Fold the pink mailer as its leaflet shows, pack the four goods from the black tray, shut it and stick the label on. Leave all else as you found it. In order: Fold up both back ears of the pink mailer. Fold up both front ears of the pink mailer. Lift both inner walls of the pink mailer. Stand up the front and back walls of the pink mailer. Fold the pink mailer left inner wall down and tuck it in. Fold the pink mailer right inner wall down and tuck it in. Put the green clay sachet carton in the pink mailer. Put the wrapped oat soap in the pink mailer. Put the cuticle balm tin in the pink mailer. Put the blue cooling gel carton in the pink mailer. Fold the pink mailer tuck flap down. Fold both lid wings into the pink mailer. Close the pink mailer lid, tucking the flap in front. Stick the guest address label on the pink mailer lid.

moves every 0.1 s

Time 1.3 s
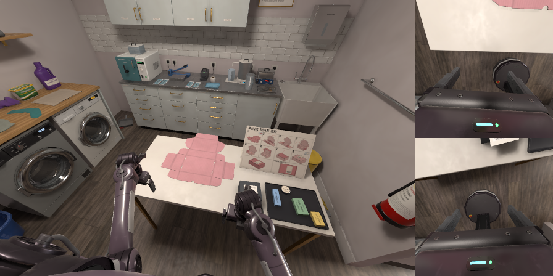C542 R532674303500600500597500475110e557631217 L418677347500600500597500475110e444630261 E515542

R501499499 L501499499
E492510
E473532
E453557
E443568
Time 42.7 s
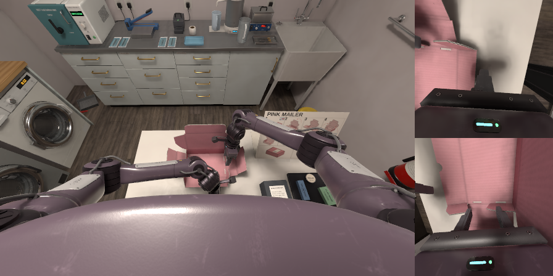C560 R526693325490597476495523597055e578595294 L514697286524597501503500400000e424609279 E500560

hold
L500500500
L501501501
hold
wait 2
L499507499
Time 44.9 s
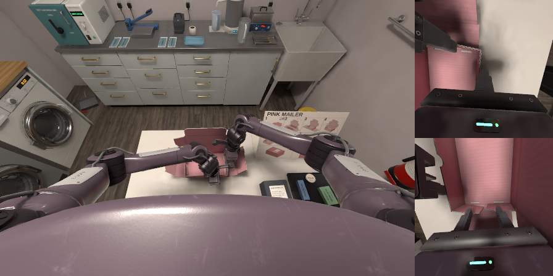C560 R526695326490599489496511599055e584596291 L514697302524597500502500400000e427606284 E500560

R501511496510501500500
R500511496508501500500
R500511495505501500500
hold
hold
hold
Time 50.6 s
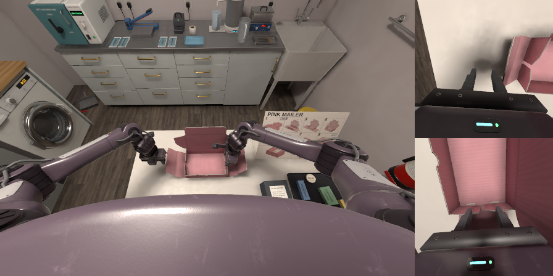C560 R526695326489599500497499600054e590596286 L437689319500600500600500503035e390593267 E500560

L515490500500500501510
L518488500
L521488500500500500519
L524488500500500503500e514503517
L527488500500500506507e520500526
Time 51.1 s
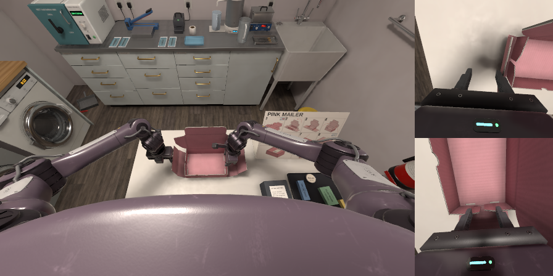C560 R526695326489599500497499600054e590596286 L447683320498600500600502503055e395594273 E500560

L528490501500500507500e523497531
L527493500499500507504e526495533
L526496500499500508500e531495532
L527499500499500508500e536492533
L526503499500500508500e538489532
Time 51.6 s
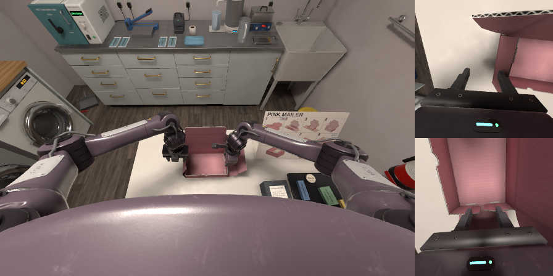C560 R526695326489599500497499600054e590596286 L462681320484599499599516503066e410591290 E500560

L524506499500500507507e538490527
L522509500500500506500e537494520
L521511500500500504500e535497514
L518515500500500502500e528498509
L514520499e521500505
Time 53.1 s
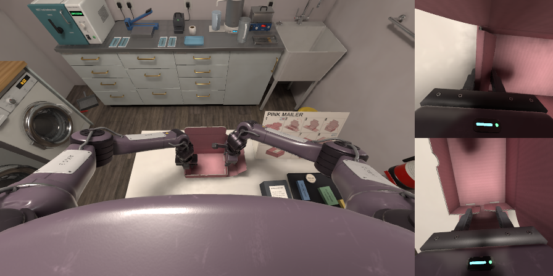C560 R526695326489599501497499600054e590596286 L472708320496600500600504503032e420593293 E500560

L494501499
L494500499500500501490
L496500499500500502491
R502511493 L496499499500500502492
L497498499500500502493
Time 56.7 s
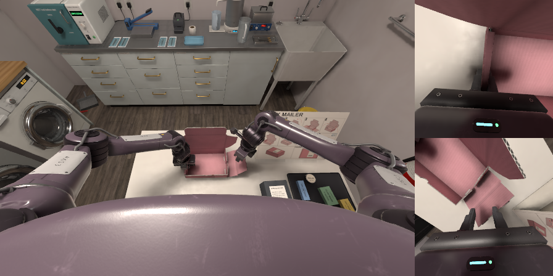C560 R543678323495600500568503574038e603591279 L470709320500600501600500502009e417593293 E500560

R518501498500518498500
R518501498500517498500
R518501498499517498497
R518500498499518499500
R518501498500518499500
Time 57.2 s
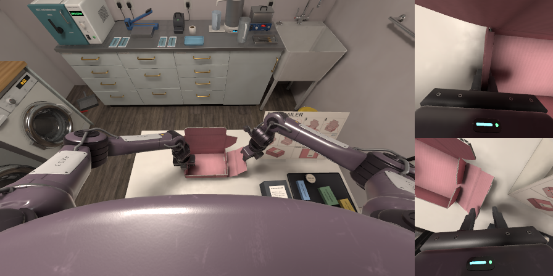C560 R552679323498600500587502549038e607590274 L470709320500600501600500502009e417593293 E500560

R517504498500517498500
R515507498499517498500
R511512500500516499500
R507517500500515500500
R504517499500513500500
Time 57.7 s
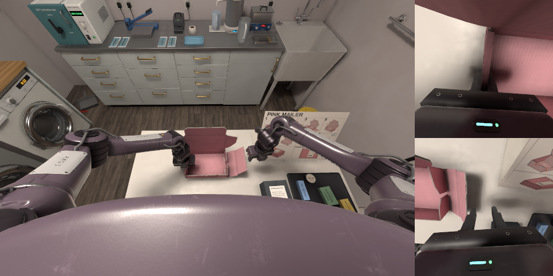C560 R561685322500600500599500516035e609592271 L470709320500600501600500502009e417593293 E500560

R502515500500510500500
R502511500500507500500
R501507500500505500500
hold
R499501499
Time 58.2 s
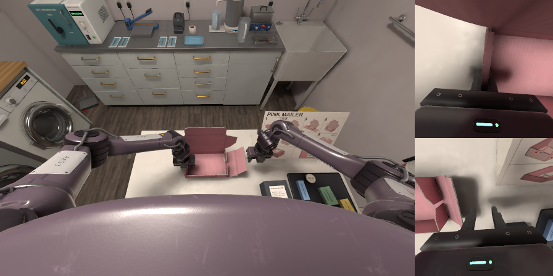C560 R562690323500600500600500503035e607594270 L470709320500600501600500502009e417593293 E500560

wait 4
R499499498
hold
hold
R499499499
hold
hold
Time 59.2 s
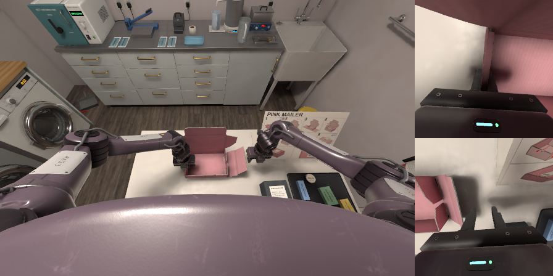C560 R562690323500600500600500503035e607594270 L470709320500600500600500502009e417593293 E500560

R494498499
R489496499
R486492499
R484489499501500500510
R481488498
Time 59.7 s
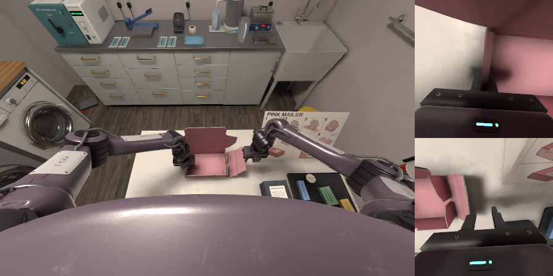C560 R555687322500600500600500503035e606595271 L470709320500600500600500502009e417593293 E500560

R479488498500500499520e490501512
R476488499500500497500e485500519
R474488499500500495527e480498525
R473490498500500493500e476495530
R473493498500500493504e472493532
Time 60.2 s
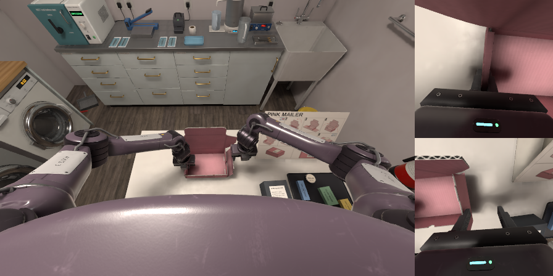C560 R542681322508600501600492503066e598594282 L470709320500600500600500502009e417593293 E500560

R473496498500500492500e467493532
R474499498500500491500e462493530
R474502498500500492500e460492527
R475505498500500493506e461492523
R478509499500500494500e463494518
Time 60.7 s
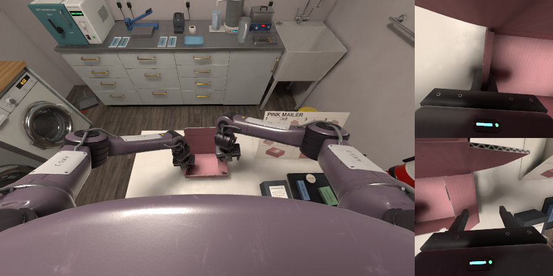C560 R528683321523597501597477503071e578590297 L470709320500600500600500502009e418593292 E500560

R479511499500500496500e465496513
R482515498500500498500e472498508 L501501499
R486519498e479500504
R492522499500500503500e490504499
R497524499500500505494e500507495
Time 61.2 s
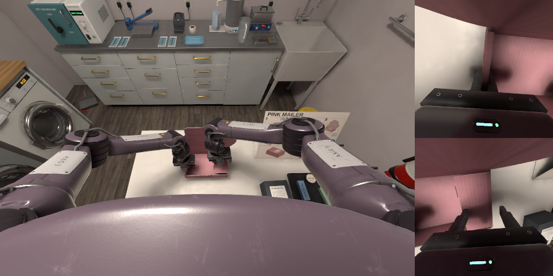C560 R521693321524597501597476503072e566589300 L470709320500600500600500503009e418593293 E500560

R502525499500500506500e506508494
R504524499500500507485e509508494
R505523499500500508500
R506521499500500509473
R507517499500500509500
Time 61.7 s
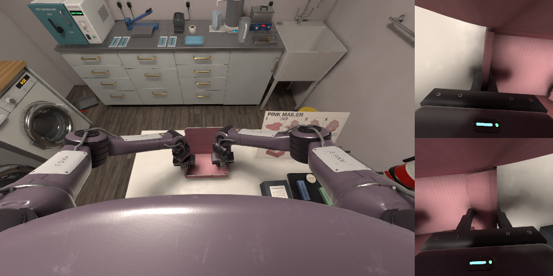C560 R523705322510600500599490503046e572593297 L470709320500600500600500503009e418593293 E500560

R506513499500500509479
R506508499500500507500
R503503499500500505479
R505502499
R506501499500500499490
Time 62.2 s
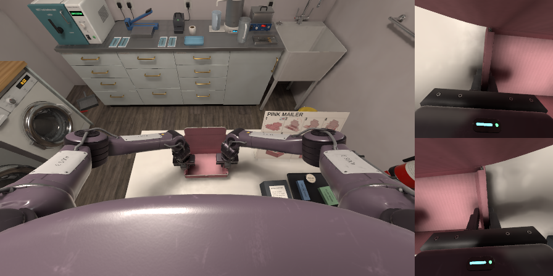C560 R525707322499600500600501503017e580593294 L470709320500600500600500503009e418593293 E500560

R504501498500500498490
R503499498500500499492
R502498498500500499493
R502497499500500498493
R500497499500500499495
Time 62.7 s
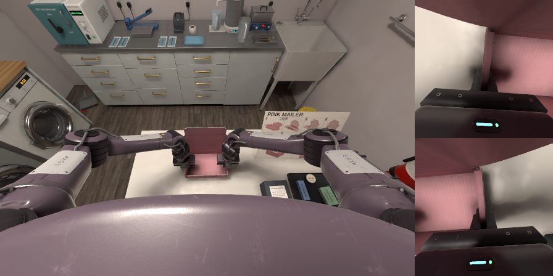C560 R526707321500600500600500503009e580593294 L470709320500600500600500502009e418593293 E500560

R499498499500500500495
R499498499500500500495
hold
hold
hold
R499503499
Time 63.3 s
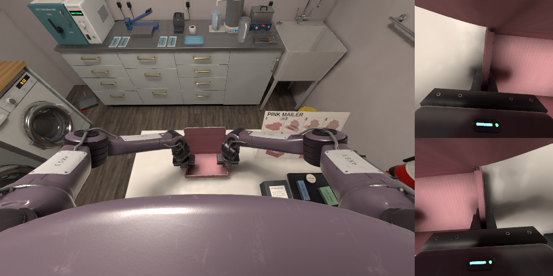C560 R526706321501600500600499503009e580593294 L470709320500600500600500502009e417593292 E500560

R499507499
R499509499
R500513499
R500516499
R500518499
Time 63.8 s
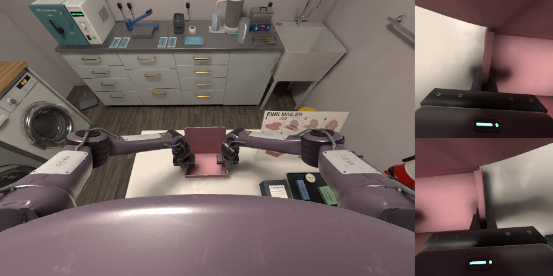C560 R526708323501600500600499503009e579594295 L470709321500600500600500503009e418593294 E500560

hold
R500515498499500501500
hold
hold
R500506498 L501500499
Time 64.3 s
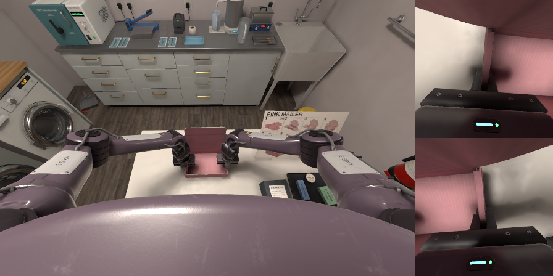C560 R526709323500600501600500503009e578594295 L470709321500600500600500503009e418593294 E500560

R500500498499500501517e499498502 L501499498500500500517
R499498498 L501498498
hold
R499498498 L501497498
R500496498 L500495498
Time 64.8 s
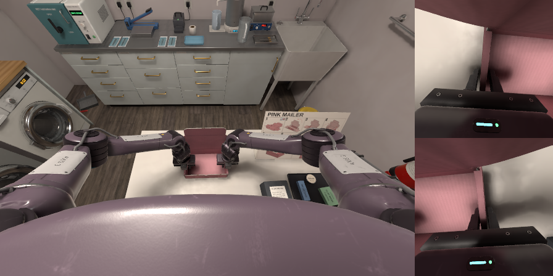C560 R526708321500600500600500503016e579593293 L470709319500600500600500503025e417593292 E500560

R501487498 L499487499
R501476499 L500477499
R501464500 L501464499
R503456499500500499503 L499457499500501500500e485480505
R516460494 L496458498500506499497e484478505
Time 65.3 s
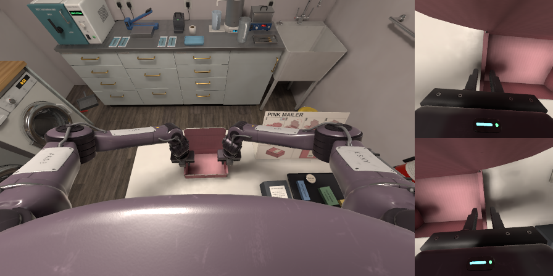C560 R526696321500600500600500503029e586587295 L470696319500600500600500503026e411586293 E500560

R531470489500499500504 L493466495500512499500
R543483485e539482484 L491479495501515499500
R549493483500499500504e538482480 L491489495501517499500
R551498483500498500500 L490494495501518499500
R550498483499498500504 L489494495502518498493
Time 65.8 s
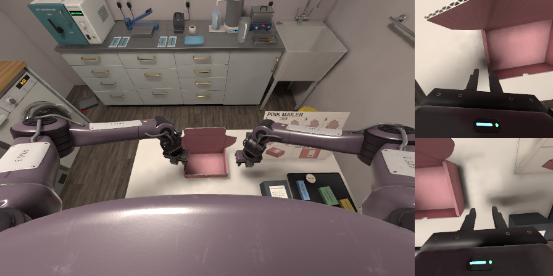C560 R546684315500600501600500505037e607577285 L466683318502600501597498477023e402578292 E500560

R550498483 L489494495502518498500
R549497483500499500504 L488494495501517499497
R549497483500498500500 L489493495501517498500
R550497484500498500504 L489493494501518498497
R550498484 L488494495501518499500
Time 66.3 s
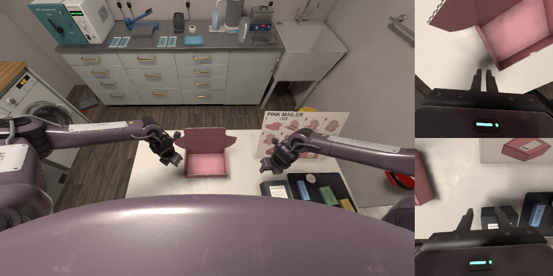C560 R577683306500600500600500508049e623568266 L459679315507600503582496442010e394573288 E500560

R549498483500499500504 L489494495501517499500e490489495
R549497484500498500500 L489494495501517498500e490489494
R549497484500498500504 L488494495502518498500e490490493
R549497483 L488494494501518498500
R549497483500499499504 L489493495501517498496
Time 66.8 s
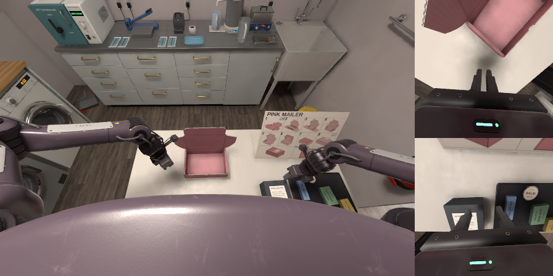C560 R605682297499600499599501511057e630559250 L453675313511599502557496418010e388568284 E500560

R549497484 L489494495501516499500
R549497484500499500504 L490495495501516499500
R549497484501498500500 L491495496501513499500
R549497484501498500504 L492496496501510499500
R549497483 L494497497501508499497
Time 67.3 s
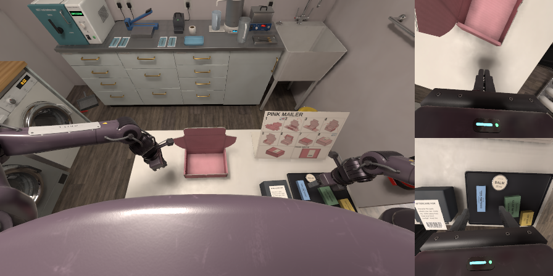C560 R633680289499600500599501514069e631553240 L448673311513599501533496406002e383564279 E500560

R547496484500499499503 L496498498501505499500
R541497486 L498499499500502500500
R534498488500499500500
R528498491 L499500499
R520498493
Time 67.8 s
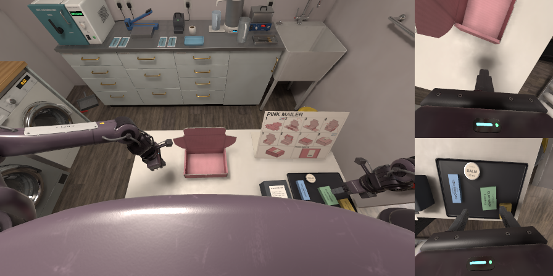C560 R655679282499600500599501516072e631552239 L447672311513599500529497404000e382564279 E500560

R510498495
R502498497500500499503
R499499499
hold
hold
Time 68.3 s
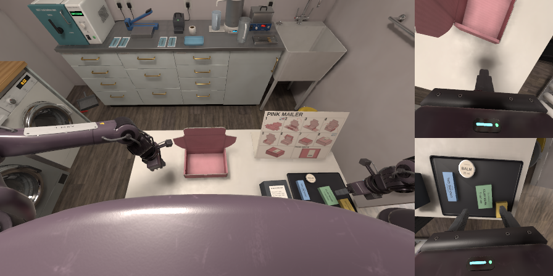C560 R658679281500600500599500516072e631552239 L447672311513599500529497404000e382564279 E500560

R499499499500500500503
hold
hold
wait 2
L497500499
hold
